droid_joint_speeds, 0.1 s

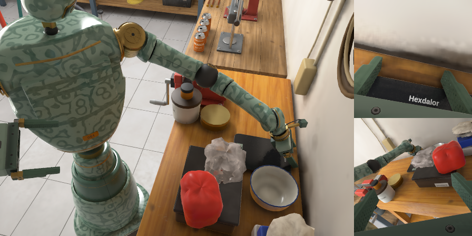R joints 46 56 -21 131 -88 62 -18, 385 -114 362, 23 94 -26, 91 -30 -28, 110. L joints 52 49 -40 45 54 -61 -122, 579 646 20, 42 42 -80, 71 -70 1, 89. Torso joints 417. Camera 881 -85 878, -59 37 -72, 53 85 1

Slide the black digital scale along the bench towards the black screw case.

[0.00, 0.00, 0.00, -0.01, 0.01, 0.00, -0.01, 0.00, 0.08, 0.00, 0.11, -0.01, 0.56, -0.61, -0.13, 0.19, 0.000]
